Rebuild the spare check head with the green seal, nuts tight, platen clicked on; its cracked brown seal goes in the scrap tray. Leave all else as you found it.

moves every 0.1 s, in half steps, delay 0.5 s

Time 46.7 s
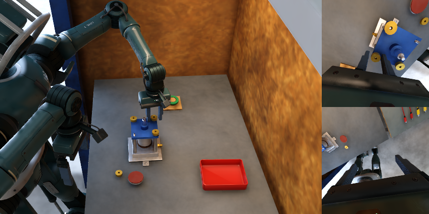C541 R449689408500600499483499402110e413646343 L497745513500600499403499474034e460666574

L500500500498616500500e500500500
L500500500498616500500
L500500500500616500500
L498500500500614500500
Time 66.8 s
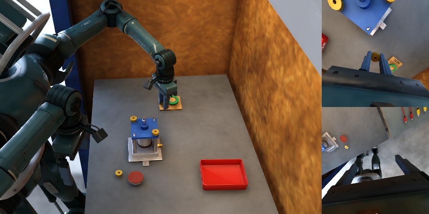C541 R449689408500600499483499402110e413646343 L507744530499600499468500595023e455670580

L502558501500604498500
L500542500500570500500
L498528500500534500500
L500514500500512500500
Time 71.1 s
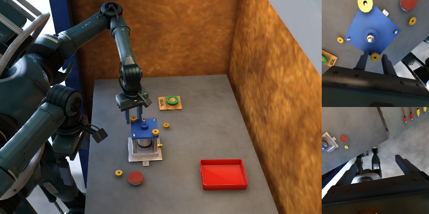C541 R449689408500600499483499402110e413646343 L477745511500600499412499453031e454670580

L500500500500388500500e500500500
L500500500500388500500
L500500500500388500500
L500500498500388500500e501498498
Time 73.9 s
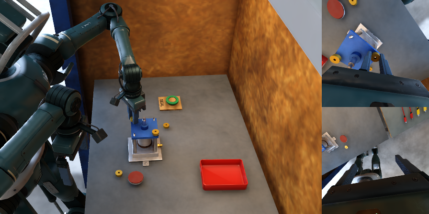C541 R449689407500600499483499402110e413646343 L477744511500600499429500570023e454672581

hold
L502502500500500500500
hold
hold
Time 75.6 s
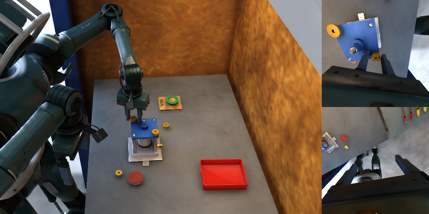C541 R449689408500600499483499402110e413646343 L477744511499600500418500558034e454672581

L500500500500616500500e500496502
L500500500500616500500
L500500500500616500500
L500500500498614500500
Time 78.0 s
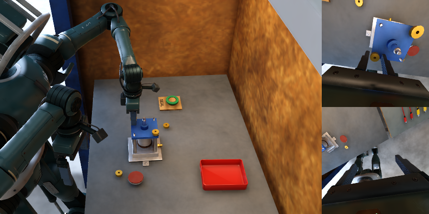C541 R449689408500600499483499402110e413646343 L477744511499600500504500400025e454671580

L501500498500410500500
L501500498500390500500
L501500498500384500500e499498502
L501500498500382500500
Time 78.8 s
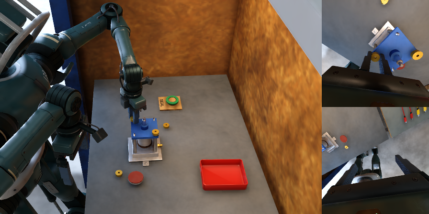C541 R449689408500600499483499402110e413646343 L477744511499600499579500439023e454671581

L503500497500382500500e503498495
L503500497502382500500
L503500497502384500500
L503500497500384500500
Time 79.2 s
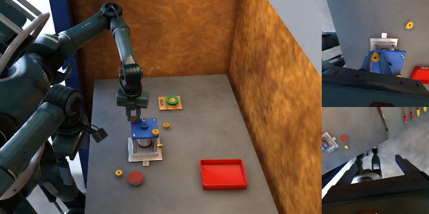C541 R449689408500600499483499402110e413646343 L477744511499600499600501509023e454671581

L503500497500384500500e503498495
L503500497500384500500
L503500497502382500500
L504502499502382500500
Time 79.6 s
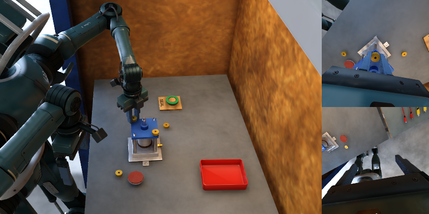C541 R449689408500600499483499402110e413646343 L477744511499600500559501581023e454671581

L504502499502384500500e503496497
L504502499502384500500
L504502499502382500500
L504502499502382500500
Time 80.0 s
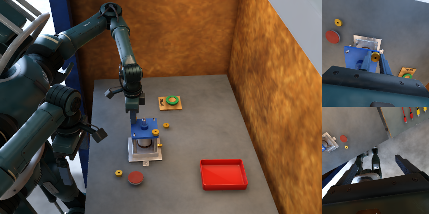C541 R449689408500600499483499402110e413646343 L477744511499600499467500594023e454672581

L502502500502392500500e502498500
L502502500500430500500
hold
hold
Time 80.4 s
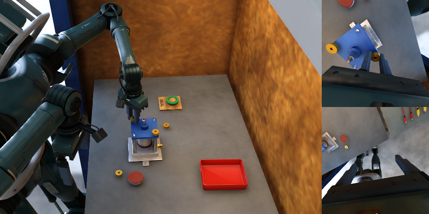C541 R449689408500600499483499402110e413646343 L477744511499600499411500546023e454672581

hold
L502502500500500500511
L502500500
hold
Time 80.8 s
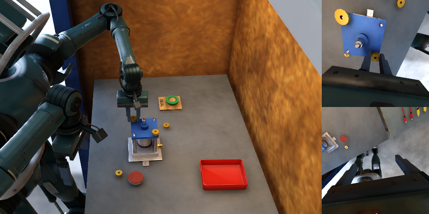C541 R449689408500600499483499402110e413646343 L477744511500600499400499496023e454672581

hold
L500500500500526500500
L500500500500572500500
L500500500500604500500e501496498
L500500500500614500500
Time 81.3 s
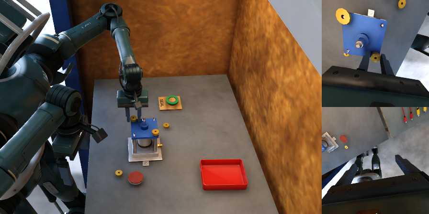C541 R449689408500600499483499402110e413646343 L477744511500600499400499496034e454672581

L500500500500614500500
L500500500500616500500e501498498
L500500500500616500500
L500500500500616500500
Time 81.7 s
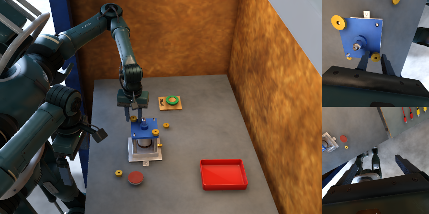C541 R449689408500600499483499402110e413646343 L477744511499600499405500530034e454672581

L500500500498616500500e499498502
L500500500498614500500
L500500500500614500500
L500500500500616500500e500498500
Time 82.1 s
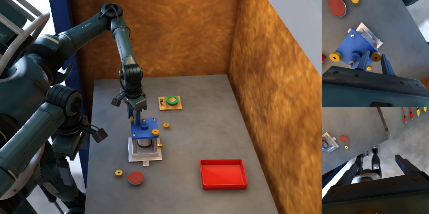C541 R449689408500600499483499402110e413646343 L477744511499600500460500592034e454672580

L500500500498616500500
L500500500498616500500
L500500500500616500500e500496502
L500500500500616500500
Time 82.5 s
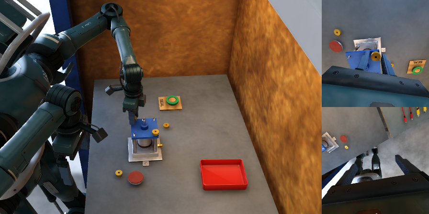C541 R449689408500600499483499402110e413646343 L477744511499600500552501586034e454672580

L500500500500616500500
L500500500498614500500e500498498
L500500500498616500500
L500500500500616500500
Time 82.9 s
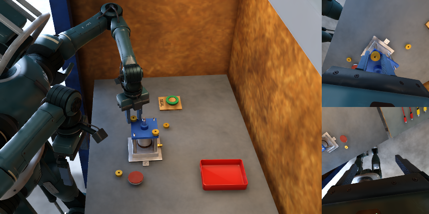C541 R449689408500600499483499401110e413646343 L477744511499600500599501517034e454671580

L500500500500616500500e501498498
L500500500498614500500
L500500500500590500500
L499500502500544500500
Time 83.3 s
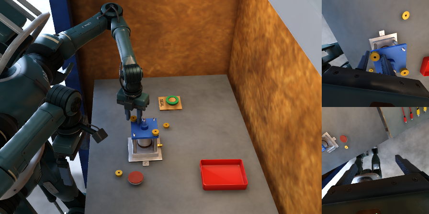C541 R449689408500600499483499402110e413646343 L477744511499600499584500445034e454671580

L500500500500512500500
hold
hold
L500500500500500500466
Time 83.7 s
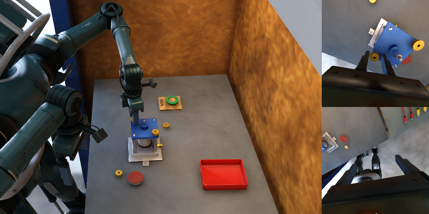C541 R449689408500600499483499402110e413646343 L477744511499600500509500400034e454671580

hold
hold
hold
L500500498500474500500
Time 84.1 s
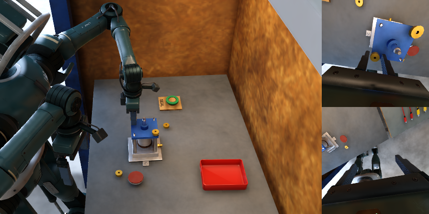C541 R449689408500600499483499402110e413646343 L477744511499600500504500400034e454671580

L500500498500428500500e501496498
L500500498500396500500
L500500498500384500500
L501500498500382500500e501498498
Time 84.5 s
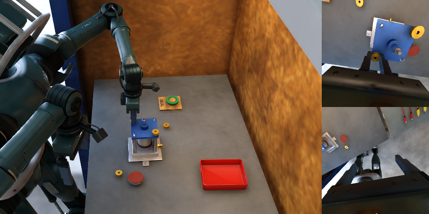C541 R449689408500600499483499402110e413646343 L477744511499600500504500400023e454671580

L501500498500384500500
L501500498500384500500
L501500496502384500500
L501500496502384500500e504496499
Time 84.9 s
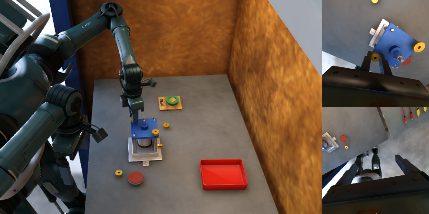C541 R449689408500600499483499402110e413646343 L477744511499600500555500417023e454671581

L501500496500382500500
L503500497500382500500
L503500497500384500500e503498495
L503500497500384500500
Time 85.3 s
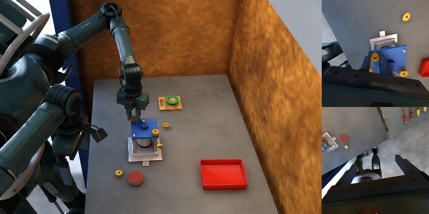C541 R449689408500600499483499402110e413646343 L477744511499600499599501487023e454672581

L503500497500382500500
L503500497500382500500
L503500497502384500500e505498495
L503500497502384500500
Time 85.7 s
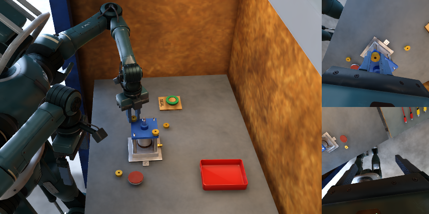C541 R449689408500600499483499402110e413646343 L477744511499600499567501574023e454671581

L504500499502382500500
L504500499502382500500e503498497
L504500499502384500500
L504500499502384500500
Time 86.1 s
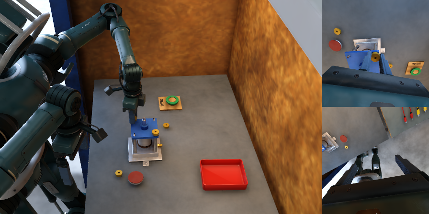C541 R449689408500600499483499402110e413646343 L477744511499600499488501599023e454672581

L504500499502382500500e503500497
L502502500500408500500
L502502500500454500500
hold
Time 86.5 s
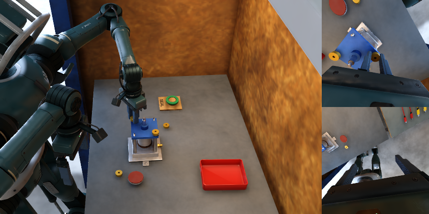C541 R449689408500600499483499402110e413646343 L477744511499600499417500556023e454672581

hold
hold
hold
L502500500500500500511
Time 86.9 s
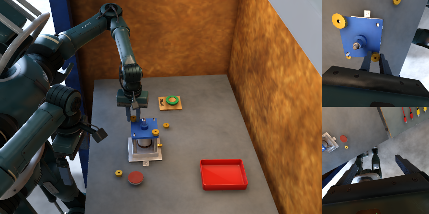C541 R449689408500600499483499402110e413646343 L477744511500600499400499498023e454672581

hold
hold
hold
L500500500500526500500
L500500500500572500500e501494498
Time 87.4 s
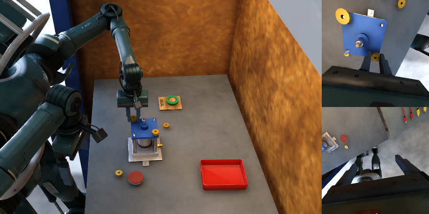C541 R449689408500600499483499402110e413646343 L477744511500600499400499496028e454672581

L500500500500604500500
L500500500500614500500
L500500500500614500500
L500500502500614500500e499496502
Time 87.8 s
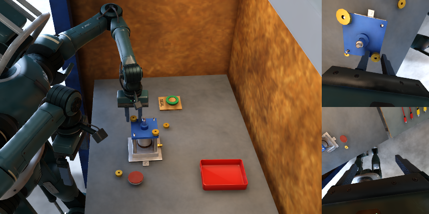C541 R449689408500600499483499402110e413646343 L477744511499600499401500510034e454672581

L500500502500616500500
L500500500500616500500
L500500498500616500500e500498502
L500500500498616500500
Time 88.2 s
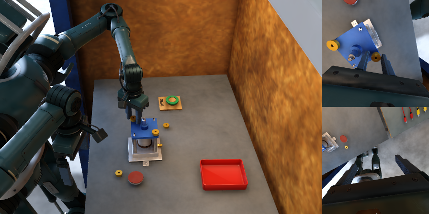C541 R449689408500600499483499402110e413646343 L477744511499600499433500574034e454672581

L500500500498614500500
L500500500500614500500e500496500
L500500500500616500500
L500500500500616500500
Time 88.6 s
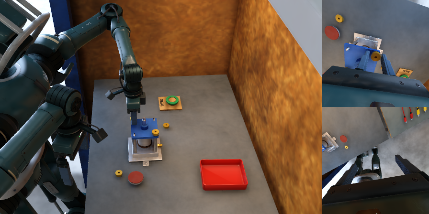C541 R449689408500600499483499402110e413646343 L477744511499600500512500599034e454672580

L500500500498616500500e499496502
L500500500498616500500
L500500500500616500500
L500500500500616500500
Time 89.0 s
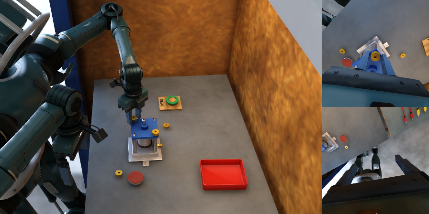C541 R449689408500600499483499402110e413646343 L477744511499600500588501547034e454671580

L500500500500614500500e500496500
L500500500500614500500
L500500500498616500500
L500500500498616500500e500498498
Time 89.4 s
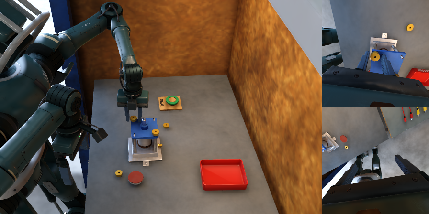C541 R449689408500600499483499402110e413646343 L477744511499600500597501474034e454671581

L500500500500590500500
L500500500500544500500
L500500500500512500500
hold
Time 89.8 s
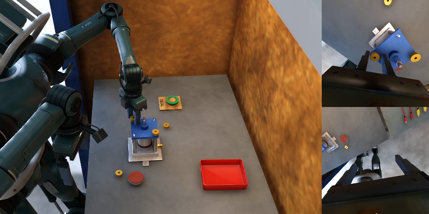C541 R449689408500600499483499402110e413646343 L477744511499600499544500410034e454671581

hold
L500500500500498500466
hold
hold
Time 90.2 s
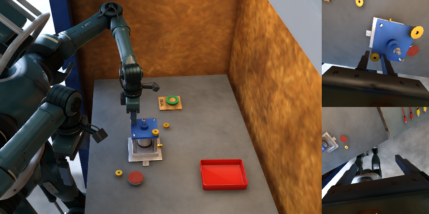C541 R449689408500600499483499402110e413646343 L478744511499600499504499400034e454671580

hold
hold
hold
L500498498
L500494498
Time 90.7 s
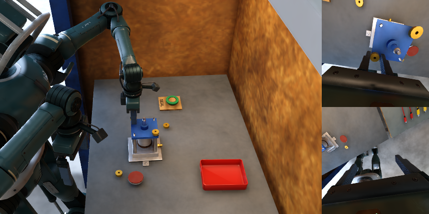C541 R449689408500600499483499402110e413646343 L478744511499600499505499400024e454671581

L500492498500476500500
L500492498500430500500
L500492498500396500500e499496502
L500492498500386500500e500494498
L499492496500384500500e500494500
L499492496500384500500e500498500
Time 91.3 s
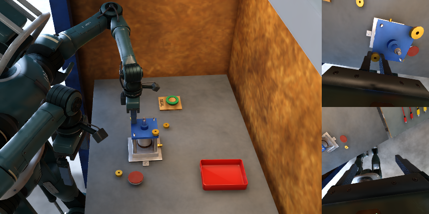C541 R449689408500600499483499402110e413646343 L478744511499600500511500401023e454671581

L501492496500384500500e501496498
L501492496500384500500
L501492496500384500500
L503492495500384500500
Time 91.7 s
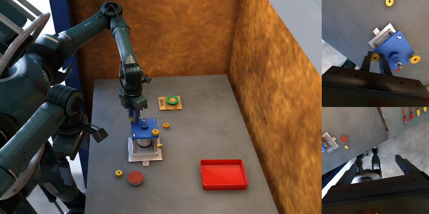C541 R449689408500600499483499402110e413646343 L477744511499600499579500439023e454671581

L503492495500384500500e503494495
L503492495500384500500e503492495
L503492495500386500500e501496498
L505492497500386500500e501498498
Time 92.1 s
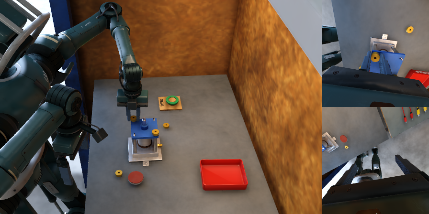C541 R449689408500600499483499402110e413646343 L477744511499600499598501520023e453671581

L505492497500384500500e500498500
L505492497501384498500e500498502
L505492497501384498500e500498502
L506492499502384500500e501496498
